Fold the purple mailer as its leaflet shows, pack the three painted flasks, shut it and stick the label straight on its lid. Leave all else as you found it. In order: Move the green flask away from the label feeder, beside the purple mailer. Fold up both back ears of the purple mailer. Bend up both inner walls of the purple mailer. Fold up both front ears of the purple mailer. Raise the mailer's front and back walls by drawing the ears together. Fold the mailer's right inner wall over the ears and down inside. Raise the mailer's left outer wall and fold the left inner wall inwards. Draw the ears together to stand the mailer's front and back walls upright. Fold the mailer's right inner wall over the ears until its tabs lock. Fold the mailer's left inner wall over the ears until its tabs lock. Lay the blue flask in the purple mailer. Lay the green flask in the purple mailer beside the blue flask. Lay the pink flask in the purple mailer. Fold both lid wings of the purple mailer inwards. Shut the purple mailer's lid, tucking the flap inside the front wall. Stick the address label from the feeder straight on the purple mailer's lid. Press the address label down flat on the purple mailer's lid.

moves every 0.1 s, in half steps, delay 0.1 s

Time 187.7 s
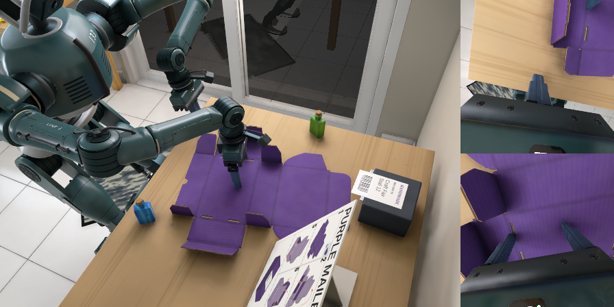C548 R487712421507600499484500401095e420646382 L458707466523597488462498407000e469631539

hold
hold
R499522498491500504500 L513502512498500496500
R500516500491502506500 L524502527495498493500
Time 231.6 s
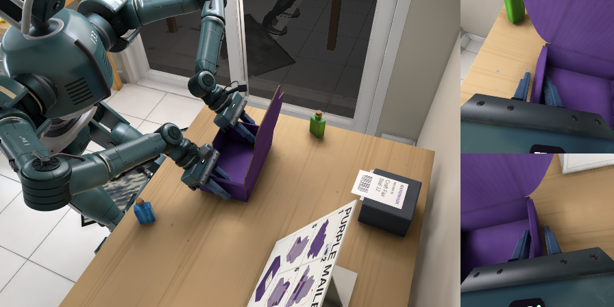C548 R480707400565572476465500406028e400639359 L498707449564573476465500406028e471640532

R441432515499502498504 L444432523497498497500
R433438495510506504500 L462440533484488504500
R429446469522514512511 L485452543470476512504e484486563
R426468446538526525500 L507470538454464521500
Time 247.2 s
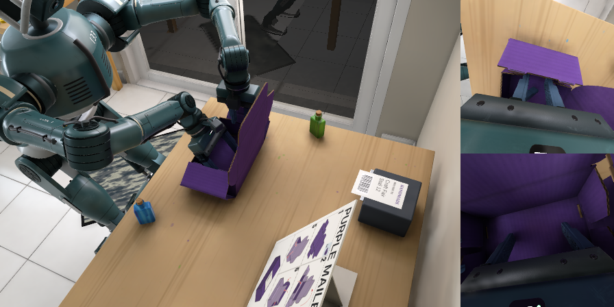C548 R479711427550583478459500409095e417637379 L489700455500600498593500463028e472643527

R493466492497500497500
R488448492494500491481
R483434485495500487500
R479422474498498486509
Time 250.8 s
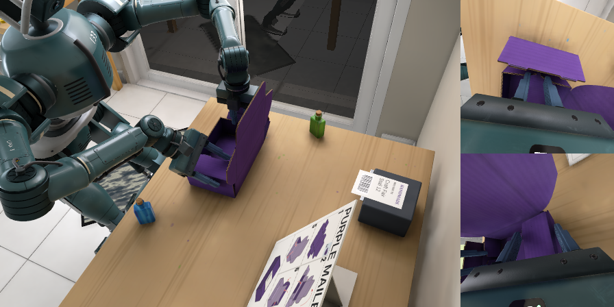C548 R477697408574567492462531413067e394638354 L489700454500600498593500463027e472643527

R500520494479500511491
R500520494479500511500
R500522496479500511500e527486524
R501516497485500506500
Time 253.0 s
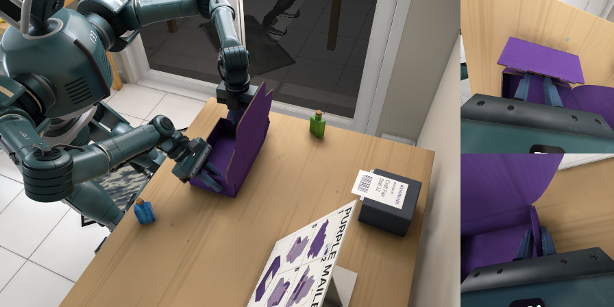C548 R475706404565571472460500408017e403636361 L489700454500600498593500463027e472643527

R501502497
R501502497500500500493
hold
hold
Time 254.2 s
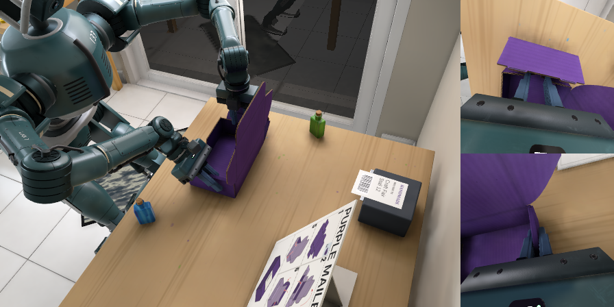C548 R475706403565570472460501408009e402637361 L489700454500600498593499463027e472643527

R502542499
R500546500
R500544500
hold
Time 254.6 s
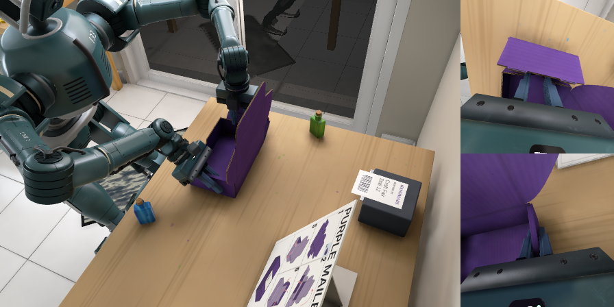C548 R475708403565570472460501408010e403638361 L489700454500600498593499463027e472643527

hold
R502538499500500500518
hold
hold
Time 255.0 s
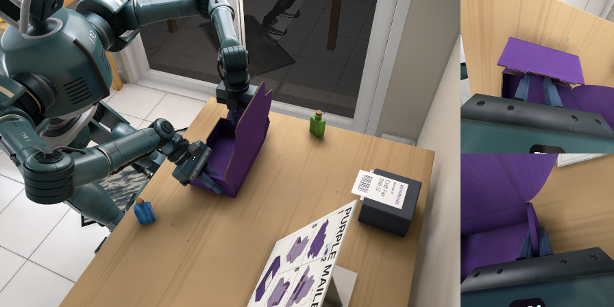C548 R475708403564571472460501408013e403638361 L489700454500600498593499463027e472643527

hold
R503530497
R503516497
R503500497
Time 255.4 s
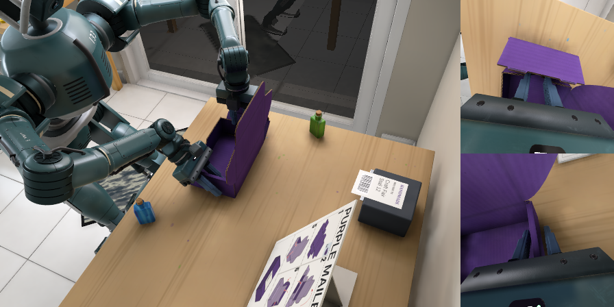C548 R475709404563573474460501408028e403638361 L489700454500600498593499463027e472643527

R505486496
R506478498
R504482500
hold
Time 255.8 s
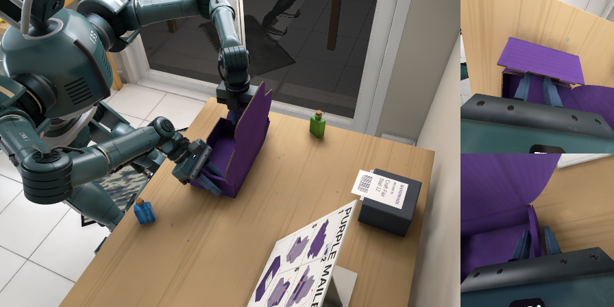C548 R475706403564572472460501408028e402636361 L489700454499600498593500463027e472643527

hold
hold
R500508500500500500492
R500514500498500501480
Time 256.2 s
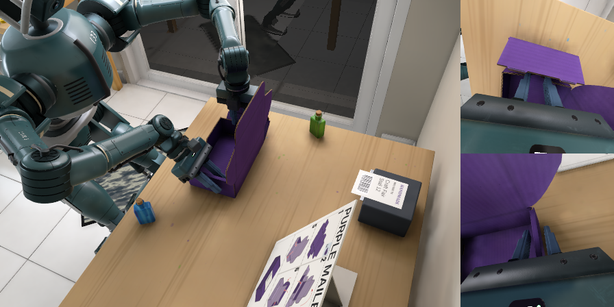C548 R475705403565571472460501408028e402636361 L489700454499600498593500463027e472643527

R500516500
R500516500 L502518504
R500518500 L502504504
R500526500 L502488504502500499503
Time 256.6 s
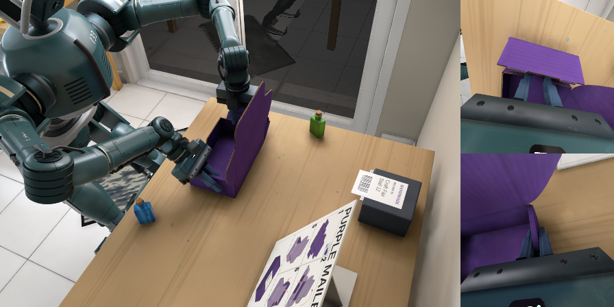C548 R475707403565570471460500408009e403637361 L489700454500600498593500463027e472643527

R499528498 L497474499502504499500
R499524498 L493464494502508499506
L488460486500512494500
L484458483495520487518
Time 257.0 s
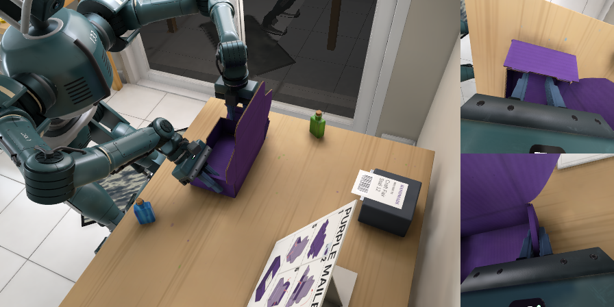C548 R475707403565570471460500408009e403638361 L488695454500600500592500460036e471641527

L490458491487548473500
L501462502480574461528e492482564
L510476509482570460500
L516490513485556463500
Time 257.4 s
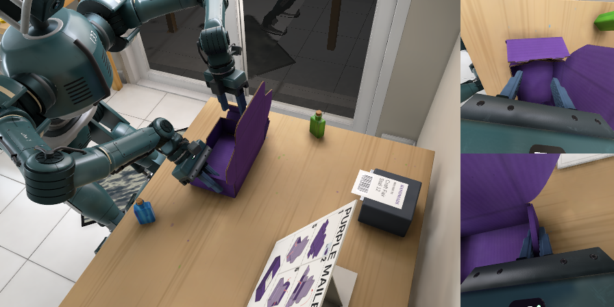C548 R475708403565570471460500408009e403638361 L485686453518598487570478432062e470636534

L518498512486548467500
L520500511487548462518
L531510511489558446500
L541522509494566431523
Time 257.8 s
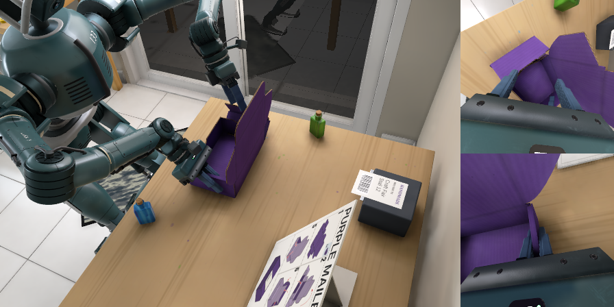C548 R475708403565570471460500408009e403638361 L489684455535587466529455415081e467639548

L535534501501560435500
L524544495506546446500
L513550488504526468500
L506550489
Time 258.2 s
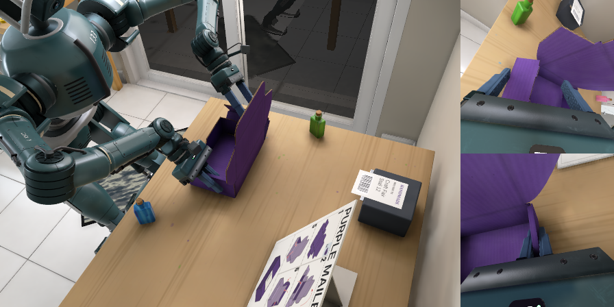C548 R475708403565570471460500408009e403638361 L495691456551566445468455416104e463647560

L503532492
L503512497
hold
hold
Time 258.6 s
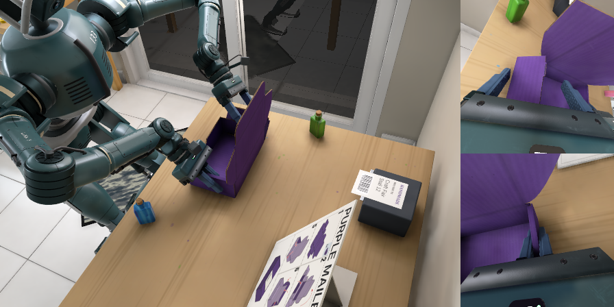C548 R475708403565570471460500408009e403638361 L496697455553564444463457417104e464651559

L500510496e503496492
L498518490
L495506483
L493490477
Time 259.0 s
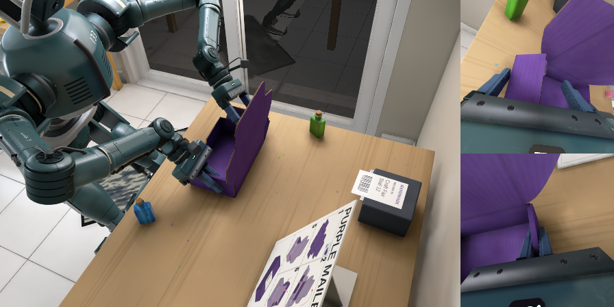C548 R475708403565570471460500408009e403638361 L495699453553564444464457417104e464651557

L491482473
L493486477496498502495
L492490481
L494494485497500503489
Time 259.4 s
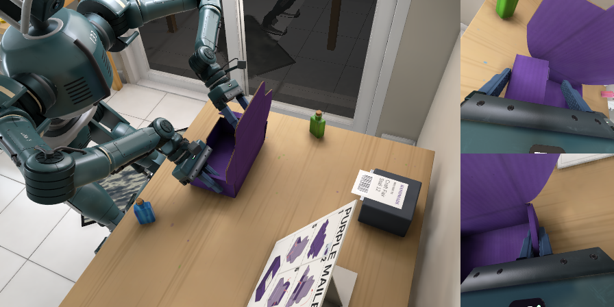C548 R475708403565570471460500408009e403638361 L494696448553563444464456417099e466650553

L496498484
L497502488498502501490
L500508496502500499500
L504512505507500497485
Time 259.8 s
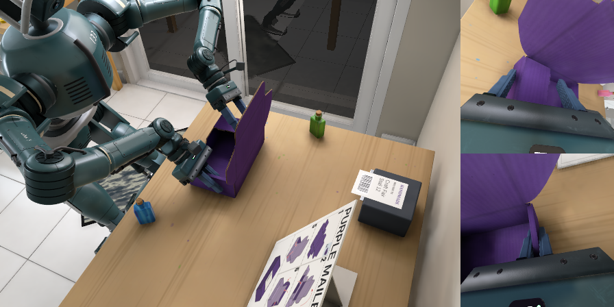C548 R475708403565570471460500408009e403638361 L492695446552563443464455418081e467650551

L505516507519500492500
L504518505525500488485
L503520503531500485500
L503522503531500487491
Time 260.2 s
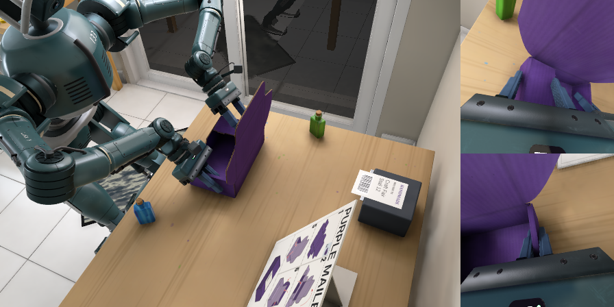C548 R475708403565570471460500408009e403638361 L493698447557567452462470412058e468649547

L503524503530500490500
R499522498501500502500 L503524503526500489500
L503516501515500494500
hold
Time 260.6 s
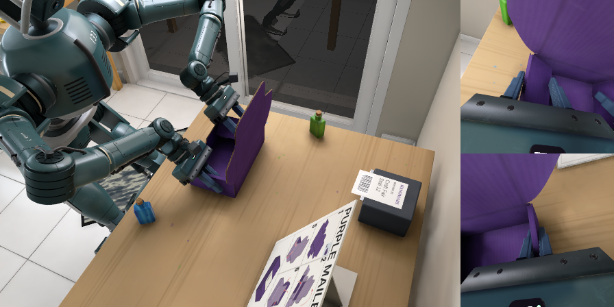C548 R475708403565570471460500408009e403638361 L493702448563570467460493409050e470647538

hold
L502502499500500500494
hold
hold
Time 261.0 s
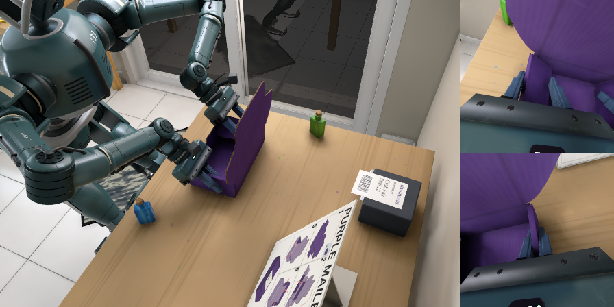C548 R475708403565570471460500408009e403638361 L493703448563570467460493409045e471647538

L501502497500500500497
hold
hold
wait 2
L503510501504500500497
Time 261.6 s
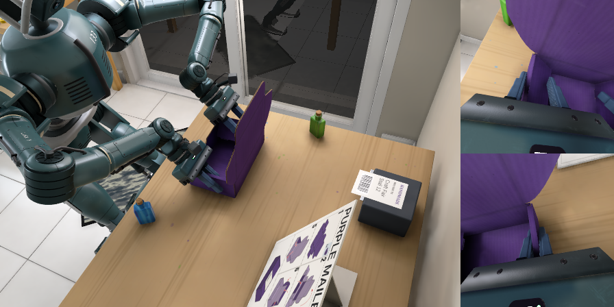C548 R475708403565570471460500408009e403638361 L493703448563570468460494408042e471647537

L506516504509500496492
L507520506509500496500
L507520506506500500490
L507514508
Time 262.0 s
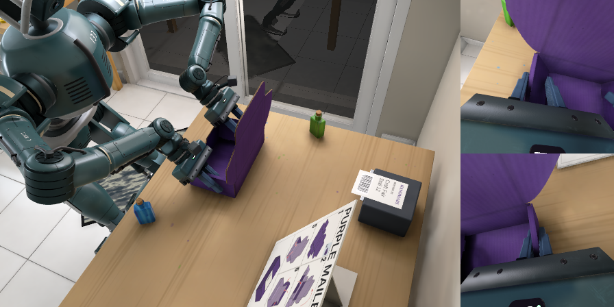C548 R475708403565570471460500408009e403638361 L494705449565570471460499408034e471647536

L507510506500502500490
L506508509
L505506507
hold
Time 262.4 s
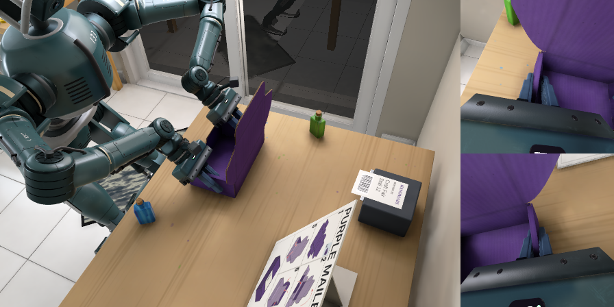C548 R475708403565570471460500408009e403638361 L495706451565570471460500409017e471648538

hold
L502502499501498502491
hold
L502502499500500500500
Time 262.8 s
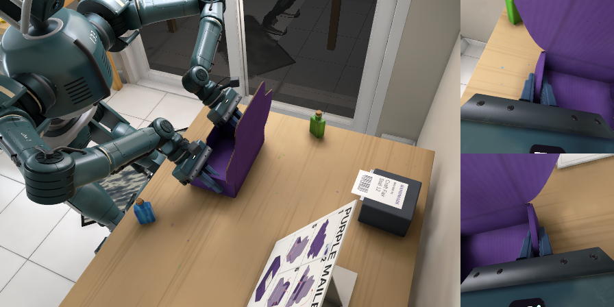C548 R475708403565570472460500408009e403638361 L495707452565571472460500408010e471648538

hold
L502502499500500500497
L502504499
L502508499
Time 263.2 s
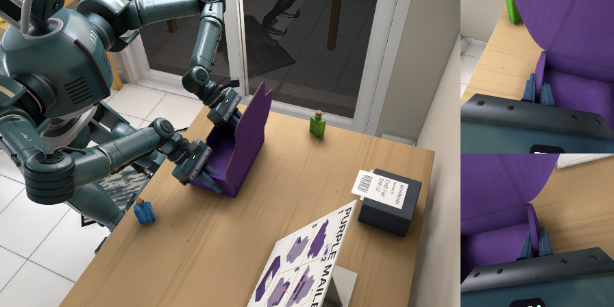C548 R475708403565570471460500408009e403638361 L495707452565571472460500408009e471648538

L502512499
L502518499
L502528499
L502536499
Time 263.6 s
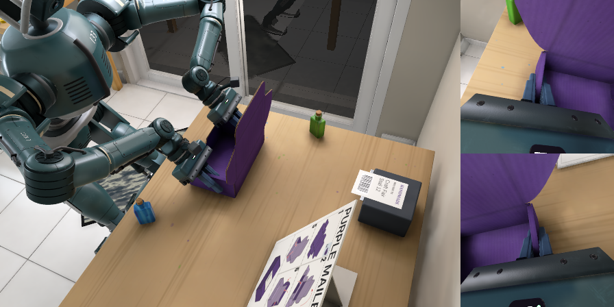C548 R475708403565570472460500408009e403638361 L495707452565571472460500408009e471648538

L502546499
L502552499502500504506
L500548500
hold
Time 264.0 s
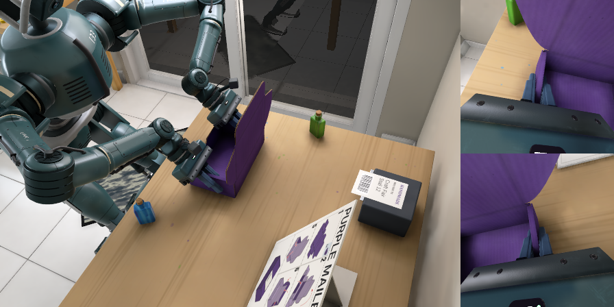C548 R475708403565570472460500408009e403638361 L496708452566569472460501408010e471650538

hold
hold
hold
R499520498501500502521 L502536499498500501521
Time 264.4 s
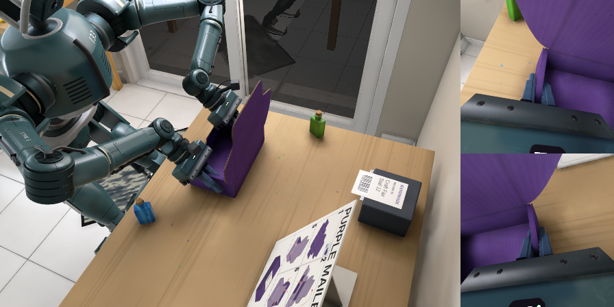C548 R475708403565570472460500408009e403638361 L495709452565571473460501408009e471650537

hold
hold
L504532500
L506530500500500494500
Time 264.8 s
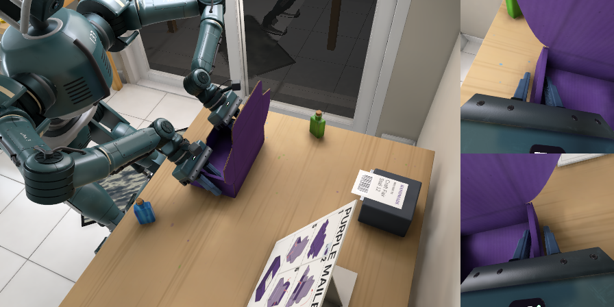C548 R475708403564571472460500408030e403638361 L495710452563573472460499408030e471650538

R501510497 L506516500
R499502498 L504498500
R493488503 L497482503e502488504
R485474506e498492501 L488468507e499480507
